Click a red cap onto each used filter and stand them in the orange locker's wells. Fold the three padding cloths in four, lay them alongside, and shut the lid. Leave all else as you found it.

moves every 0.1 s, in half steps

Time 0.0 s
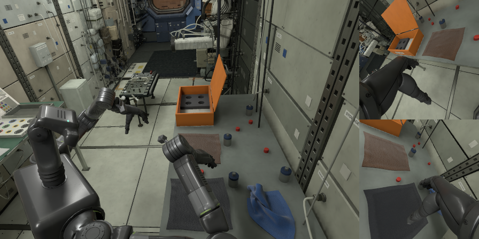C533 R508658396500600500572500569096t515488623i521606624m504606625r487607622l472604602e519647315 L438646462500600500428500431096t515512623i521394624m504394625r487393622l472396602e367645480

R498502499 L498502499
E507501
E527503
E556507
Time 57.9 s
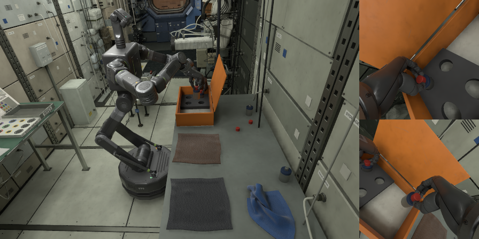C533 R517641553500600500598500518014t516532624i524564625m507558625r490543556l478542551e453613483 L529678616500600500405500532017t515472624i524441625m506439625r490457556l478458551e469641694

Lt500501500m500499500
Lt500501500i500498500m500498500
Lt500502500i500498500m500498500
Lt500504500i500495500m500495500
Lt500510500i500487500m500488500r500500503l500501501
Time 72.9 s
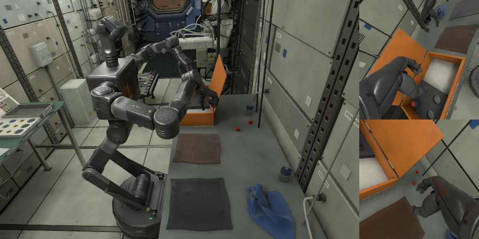C533 R532646498500600500590500543046t515516624i524577626m506577625r490540566l479539560e482615414 L503628573500600500423500563041t515481624i524425625m506425625r490460566l478461559e435606645

B546463500
B546464500
R498500502 B543466500
B537471500
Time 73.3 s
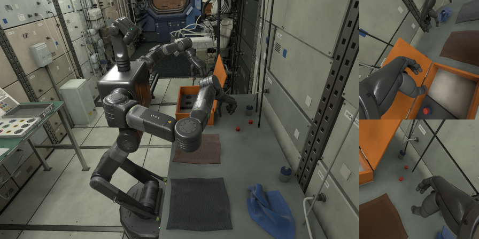C533 R552646480500600501590500543046t515516624i524577626m506577625r490540566l479539560e501614398 L522628555500600501423499564041t515481624i524425625m506425625r490460566l478461559e452605628

B528478501
B518486501
hold
hold
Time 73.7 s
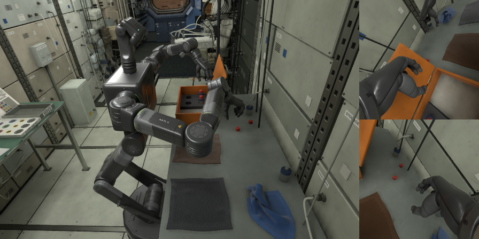C533 R557646475500600501590500543046t515516624i524577626m506577625r490540566l479539560e509614391 L528628550500600501423499563041t515481624i524425625m506425625r490460566l478461559e459604621

hold
hold
hold
hold
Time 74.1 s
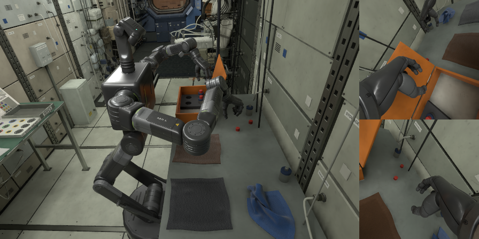C533 R557646476500600500590500543046t515516624i524577626m506577625r490540566l479539560e509614391 L527628551500600500423500563041t515481624i524425625m506425625r490460566l478461559e459605621

hold
hold
hold
R505506512500496500500
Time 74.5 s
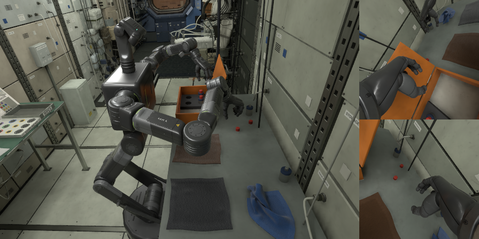C533 R557646476500600500590500543046t515516624i524577626m506577625r490540566l479539560e509614391 L527628551500600500423500563041t515481624i524425625m506425625r490460566l478461559e459605621

R516514523500492500500
R527522540500486500500
R534528552500482500500
R539532565500478500500
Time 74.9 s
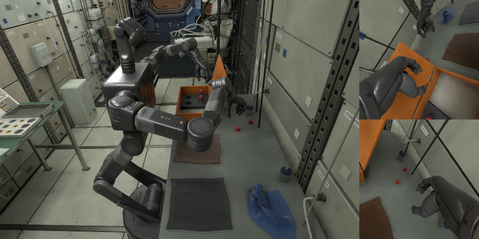C533 R563650485499600500585501552046t515516624i524577626m506577625r490540566l479539560e512616398 L527628551500600500423500563041t515481624i524425625m506425625r490460566l478461559e459605621

R543536573500476498500
R546540577500474498500
R543546575500474498500
R537554570502480498500
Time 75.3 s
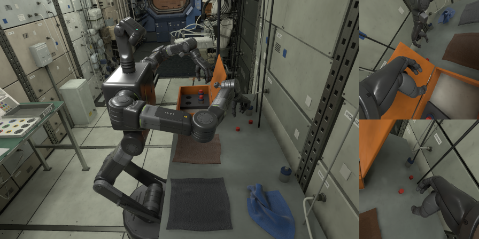C533 R572658500500600499575501566046t515516624i524577626m506577625r490540566l479539560e516618413 L527628551500600500423500563041t515481624i524425625m506425625r490460566l478461559e460605621

R531564564502488498500
R522574555
R515582547502496500500
R510582531
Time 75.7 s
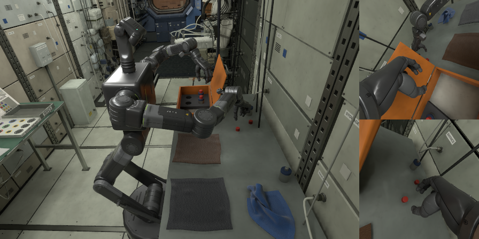C533 R576673511499600500572501570046t515516624i524577626m506577625r490540566l479539560e517624426 L527628551500600500423500563041t515481624i524425625m506425625r490460566l478461559e460605621

R503578518
R500566506500500498500
R498548500
R500528496
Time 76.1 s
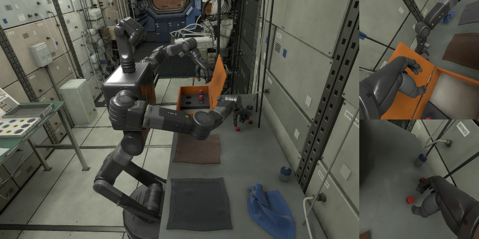C533 R577685512500600500571500570046t515516624i524577626m506577625r490540566l479539560e515630431 L527628551500600500423500563041t515481624i524425625m506425625r490460566l478461559e460605621

R498510498
hold
hold
hold
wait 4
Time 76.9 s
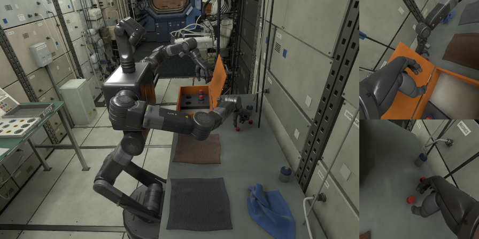C533 R577685512500600500571500570046t515516624i524577626m506577625r490540566l479539560e515630431 L527628551500600500423500563041t515481624i524425625m506425625r490460566l478461559e460605621

R498518500e502494504
R496536502e501494508
R494548502e497504510
R494544502
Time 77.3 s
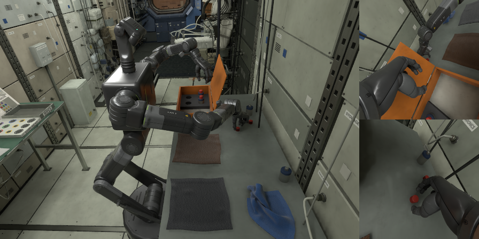C533 R576692513500600500571500570046t515516624i524577626m506577625r490540566l479539560e515630432 L527628551500600500423500563041t515481624i524425625m506425625r490460566l478461559e460605621

R496530500
hold
R500502498
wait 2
Rt500505500i500493499m500495500
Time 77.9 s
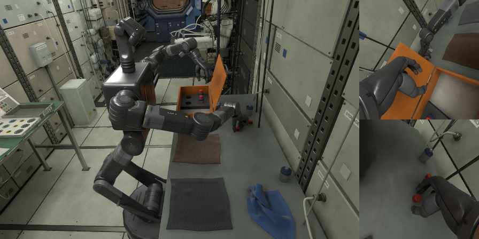C533 R576694513500600500571500570046t515516624i524577626m506577625r490540566l479539560e514632433 L527628551500600500423500563041t515481624i524425625m506425625r490460566l478461559e460605621

hold
R498500498t500505500i500494500m500495500
Rt500504500i500495500m500495500
Rt500504500i500496500m500495500
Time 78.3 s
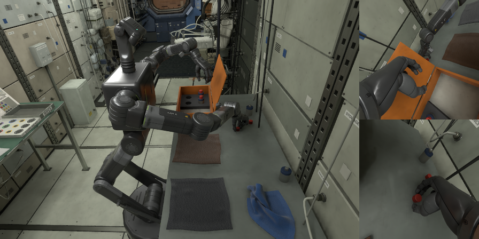C533 R576694513500600500571500570032t515522625i524569625m506570625r490540566l479539560e514632433 L527628551500600500423500563041t515481624i524425625m506425625r490460566l478461559e460605621

Rt500504500i500495500m500495500
Rt500505500i500495500m500495500
Rt500505500i500495500m500495500
Rt500505500i500495500m500495500
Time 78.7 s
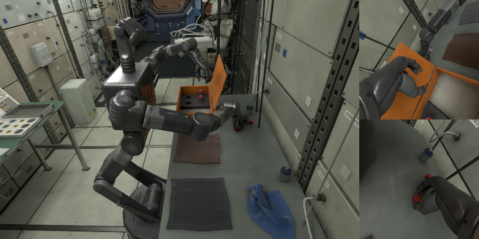C533 R576694513500600500571500570021t515527625i524563625m506564625r490540566l479539560e514632433 L527628551500600500423500563041t515481624i524425625m506425625r490460566l478461559e460605621

Rt500505500i500495500m500495500
Rt500502500i499499500m500499500
Rt500510497i499496498m500496498r500500499l500500499
Rt501519494i498493497m499492496r500500497l501500497
Rt502524491i498489496m499489495
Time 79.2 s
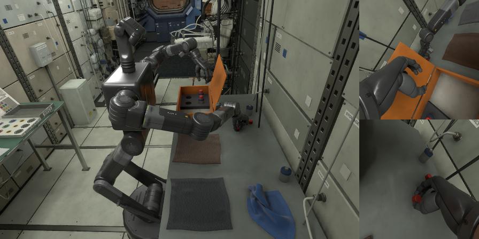C533 R576694513500600500571500570017t515530624i524561625m506563625r490540565l479539558e514632433 L527628551500600500423500563041t515481624i524425625m506425625r490460566l478461559e460605621

Rt502522492r500500497l501501497
Ri498488497m500488495r500500497l501500497
Ri498488496l500500498
Rr500500497l500500498
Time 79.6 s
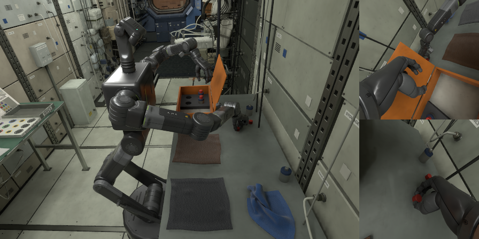C533 R576694513500600500571500570016t515531624i523561626m506562625r490540561l479539555e514632433 L527628551500600500423500563041t515481624i524425625m506425625r490460566l478461559e460605621

hold
R498498498t501518494i499491497m499490496r500501497l500501498
R500486496t501515496i499493498m500492497l500501498
R499470492500502498500r500501498
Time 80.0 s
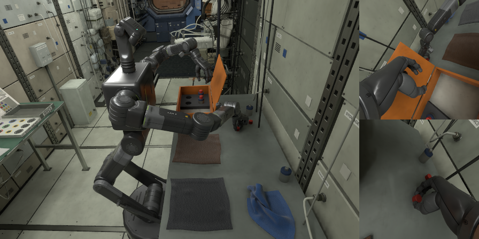C533 R576693513500600500571500570016t515530624i524560625m506562625r490541558l479540553e514631433 L527628551500600500423500563041t515481624i524425625m506425625r490460566l478461559e460605621

R499450488l500501499
R499438484500504500500r499501499l500501499
R504424474
R507426459500506500500
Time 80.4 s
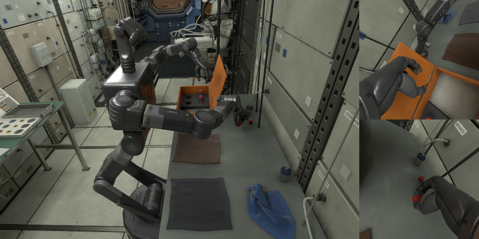C533 R577681510501600500573500568016t515530624i524560625m507562625r490542557l478541551e516625427 L527628551500600500423500563041t515481624i524425625m506425625r490460566l478461559e460605621

R512438447500510500500r500501499
R516454437502516500500
R519470426502522502500
R520480420500526502500
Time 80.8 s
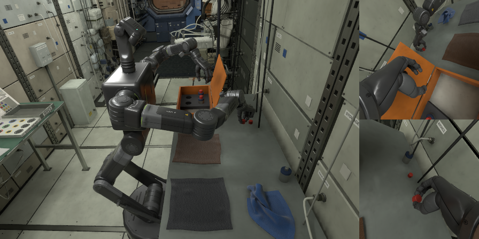C533 R580671498501600501579499561016t515530624i524560625m507562625r490542556l478541551e517620417 L527628551500600500423500563041t515481624i524425625m506425625r490460566l478461559e460605621

R524484416500528500500
R524482414500526500500
R526482410500526500500
R524484410500524500500
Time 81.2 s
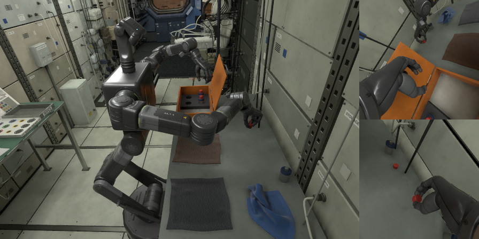C533 R585668482500600501589499545016t515530624i524560625m507562625r490542556l478541551e515617407 L527628551500600500423500563041t515481624i524425625m506425625r490460566l478461559e459605621

R524484408500524500500
R524482410500524500500
R526482410498526500500
R526484412498528500500
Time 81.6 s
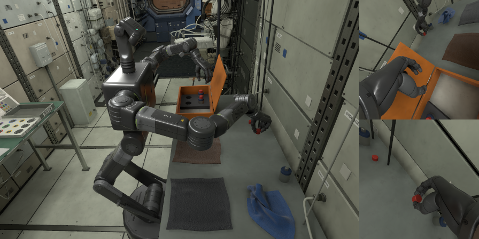C533 R590664464500600500596499529016t515530624i524560625m507562625r490542556l478541551e512615398 L527628551500600500423500563041t515481624i524425625m506425625r490460566l478461559e459605621

R526486410500528500500
R526490410500526500500
R526494408500520500500
R528498408500516500500
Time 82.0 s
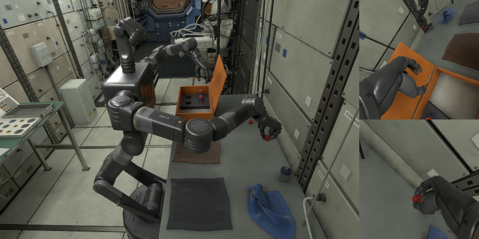C533 R596662446500600500599500512016t515530624i524560625m507562625r490542556l478541551e510613393 L527628551500600500423500563041t515481624i524425625m506425625r490460566l478461559e459605621

R528502410500514500500
R528506412500514500500
R528508410500516500500
R528510410500518498500
